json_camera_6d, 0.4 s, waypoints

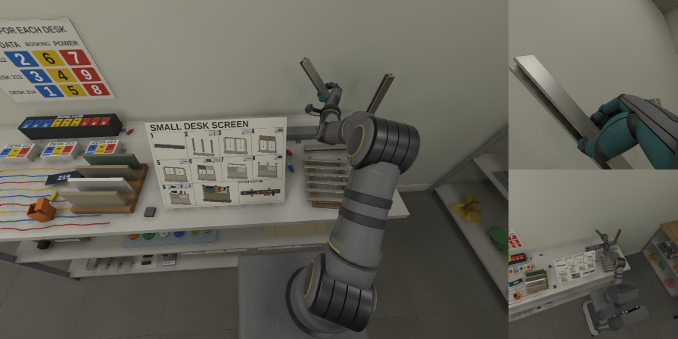R 251 -289 786, -24 -54 80, 71 -66 -23, 15, tips 13 25 104, 17 52 105, 3 53 105. Base. Camera 694, 0 -59 -81
{"arm": {"position": [0.251, -0.289, 0.786], "rotation": [-0.661, -0.515, -0.546, 0.710, -0.665, -0.233], "gripper": 0.015, "thumb": [0.013, 0.025, 0.104], "index": [0.017, 0.052, 0.105], "middle": [0.003, 0.053, 0.105]}, "base": [0.000, 0.000, 0.000]}

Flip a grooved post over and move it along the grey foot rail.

{"arm": {"position": [0.241, -0.292, 0.766], "rotation": [-0.886, -0.267, -0.380, 0.405, -0.844, -0.352], "gripper": 0.000, "thumb": [0.014, 0.034, 0.101], "index": [0.017, 0.047, 0.104], "middle": [0.003, 0.048, 0.104]}, "base": [-0.001, 0.000, 0.000]}
